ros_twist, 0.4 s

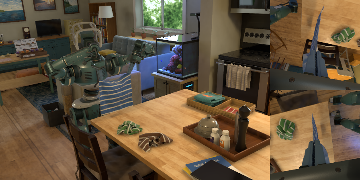R 416 -99 328, 0 13 -99, -100 -3 0, 3. L 411 133 326, 2 -50 -87, 100 3 1, 2. Base. Camera 1983 -867 843, -79 52 -33, 57 82 -5

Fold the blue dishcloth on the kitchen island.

right_twist: {linear: {x: 0.000, y: 0.000, z: 0.000}, angular: {x: 0.00, y: 0.00, z: 0.00}}
right_gripper: {position: 0.005}
left_twist: {linear: {x: 0.000, y: 0.000, z: 0.000}, angular: {x: 0.00, y: 0.00, z: 0.00}}
left_gripper: {position: 0.000}
cmd_vel: {linear: {x: 0.000, y: 0.000}, angular: {z: 0.000}}
